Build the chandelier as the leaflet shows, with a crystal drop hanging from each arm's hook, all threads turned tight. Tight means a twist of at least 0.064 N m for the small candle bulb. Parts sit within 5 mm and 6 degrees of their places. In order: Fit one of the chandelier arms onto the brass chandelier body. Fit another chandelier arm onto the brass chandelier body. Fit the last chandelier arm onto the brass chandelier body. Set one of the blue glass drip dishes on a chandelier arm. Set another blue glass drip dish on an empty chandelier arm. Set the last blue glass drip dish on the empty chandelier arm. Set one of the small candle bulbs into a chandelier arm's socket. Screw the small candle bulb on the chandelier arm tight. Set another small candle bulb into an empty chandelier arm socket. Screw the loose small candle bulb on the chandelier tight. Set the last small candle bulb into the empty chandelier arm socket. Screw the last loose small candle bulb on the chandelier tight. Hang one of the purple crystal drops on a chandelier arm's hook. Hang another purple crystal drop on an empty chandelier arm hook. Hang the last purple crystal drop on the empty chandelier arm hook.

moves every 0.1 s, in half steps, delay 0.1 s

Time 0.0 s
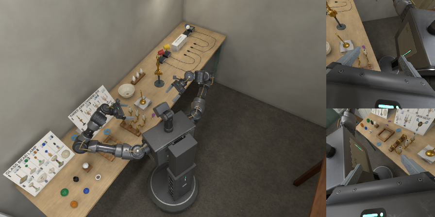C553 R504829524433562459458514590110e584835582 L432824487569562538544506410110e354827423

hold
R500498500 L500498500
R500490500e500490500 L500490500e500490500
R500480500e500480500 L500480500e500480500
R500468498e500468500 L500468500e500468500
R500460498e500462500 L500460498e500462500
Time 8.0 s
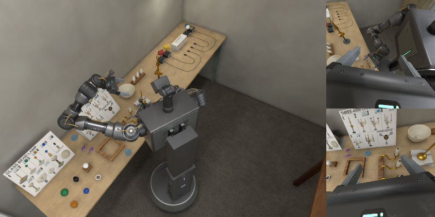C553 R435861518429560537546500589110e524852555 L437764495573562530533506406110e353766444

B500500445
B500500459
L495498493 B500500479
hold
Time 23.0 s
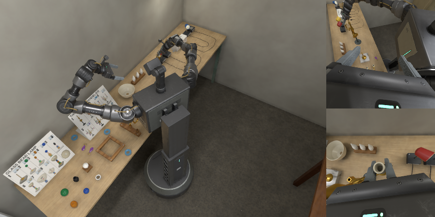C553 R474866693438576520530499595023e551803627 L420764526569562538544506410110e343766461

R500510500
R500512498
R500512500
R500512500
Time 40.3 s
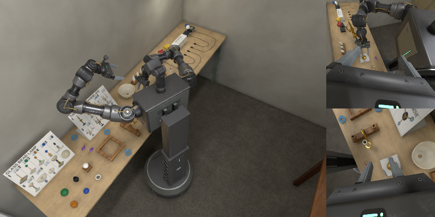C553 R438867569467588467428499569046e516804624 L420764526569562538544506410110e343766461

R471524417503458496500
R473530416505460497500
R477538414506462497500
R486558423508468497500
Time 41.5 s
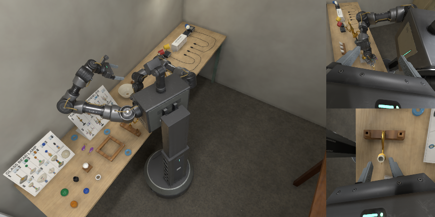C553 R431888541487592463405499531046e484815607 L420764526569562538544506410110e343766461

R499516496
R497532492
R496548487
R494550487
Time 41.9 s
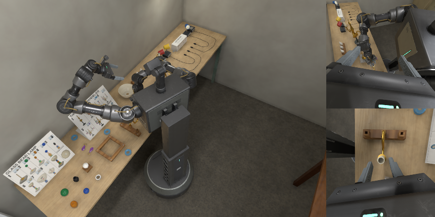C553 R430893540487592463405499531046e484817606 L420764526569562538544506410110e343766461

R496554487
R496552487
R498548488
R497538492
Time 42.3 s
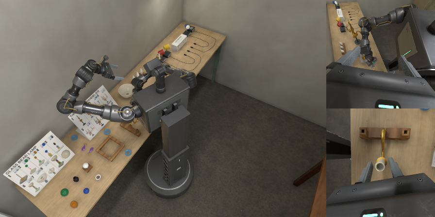C553 R429903537487592463405499531046e483825603 L420764526569562538544506410110e343766461

R499520496
R500508498
hold
R500500500500500498460
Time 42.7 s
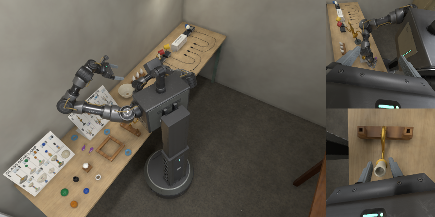C553 R429907536487592463405499531046e483828601 L420764526569562538544506410110e343766461

R500498500500500498460
R500498500500500500460
hold
hold
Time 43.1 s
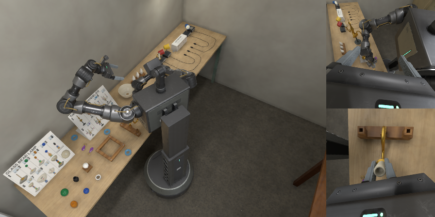C553 R429907536487592463405499531023e482828601 L420764526569562538544506410110e343766461

hold
R502478500
R502454500
R499430504500502500500
R501416506500504500500
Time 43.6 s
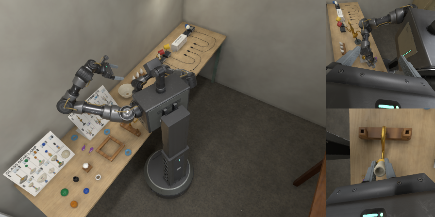C553 R429903536487592463405499531023e482825602 L420764526569562538544506410110e343766461

R503398510498508498500
R502388512498510498500
R502384514498512498500
R504382517498512498500e505412521
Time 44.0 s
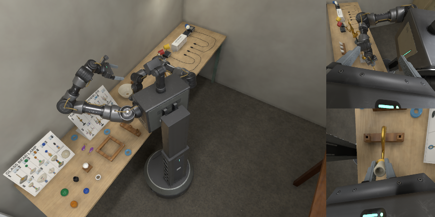C553 R429884538486592464407500536023e482813606 L420764526569562538544506410110e343766461

R505384525501518496500e509388521
R506392531501526494500e518392519
R507410539503532492500e524404517
R506430543503536490500e526414514
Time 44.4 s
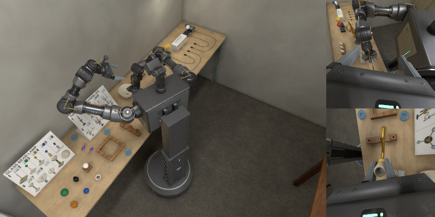C553 R430859544483593467414503550023e485788611 L420764526569562538544506410110e343766461

R508452547503538490500e525430507
R506462547505540491500
R506472543506540489500
R506478543506538489500e514452498
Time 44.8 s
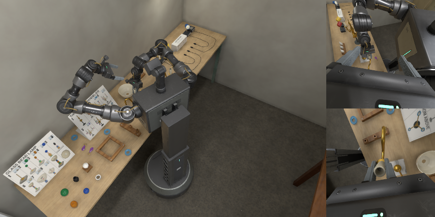C553 R432850552482595473428506569023e489779612 L420764526569562538544506410110e343766461

R506484541506538489500e514452498
R508486542506538489500e512464498
R509490540506538489500e508472497
R509494540506538489500e509462493
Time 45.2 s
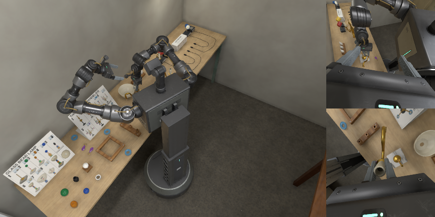C553 R433846561484597482450508586023e492770611 L420764526569562538544506410110e343766461

R507494539505538491500e507466493
R507496539505540491500e505474493
R507496537506540489500e502468488
R509498538506538489500e500468486
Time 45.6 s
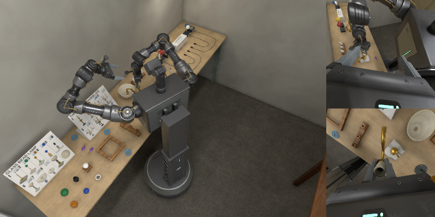C553 R434845569487599489475507597023e493764610 L420764526569562538544506410110e343766461

R509498538506538489500e499476490
R509500538506538489500e497486492
R509500538506538489500e496478487
R509500538506538489500e494476485
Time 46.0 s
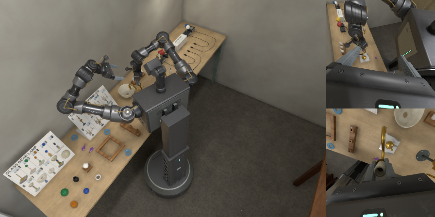C553 R436845576493600495503505600023e493759608 L420764526569562538544506410110e343766461

R509498538506538489500e494482487
R509500538508538489500e494484487
R509500538507538491500e494480485
R509500538507538491500e495486489
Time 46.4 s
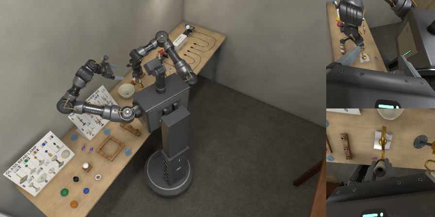C553 R438845585502600501533499594023e491754605 L420764526569562538544506410110e343766461

R509500540505538493500e495496493
R507502539507536493500e495494493
R505500525505524497500e497492494
R503500508502510498500
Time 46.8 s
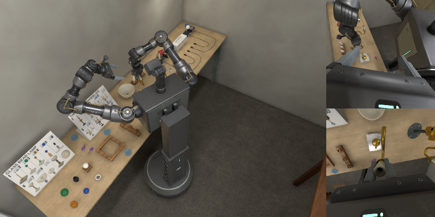C553 R440846592507600503553493584023e491754604 L420764526569562538544506410110e343766461

hold
hold
hold
R504500517502516498500
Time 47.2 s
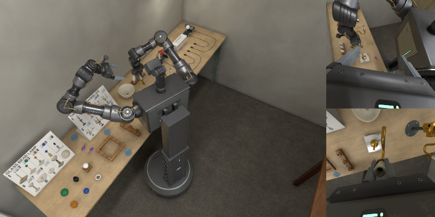C553 R440846593508600504557492582023e491753603 L420764526569562538544506410110e343766461

R508502533505532495500e497496495
R508504542507540495500e493490489
R506504541509538495500e493494491
R507504539510540497500e496504499
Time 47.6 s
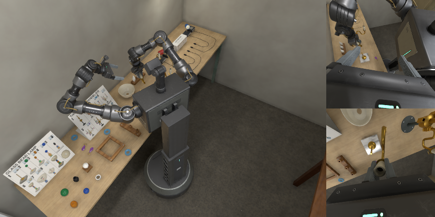C553 R441846598511599505570489571023e490753602 L420764526569562538544506410110e343766461

R506504541510540497500
R508506542510540499500
R508506542510540499500
R507506539510540499500e498508502
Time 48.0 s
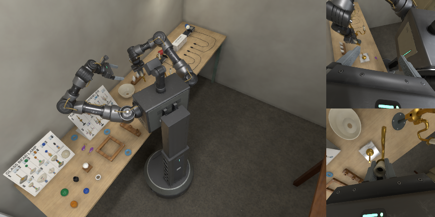C553 R442847606515599508586483548023e489754603 L420764526569562538544506410110e343766461

R505506537510538501500e495496493
R505506537512538502500e495498495
R505506537512538502500e496508501
R505508537512538502500e497516506
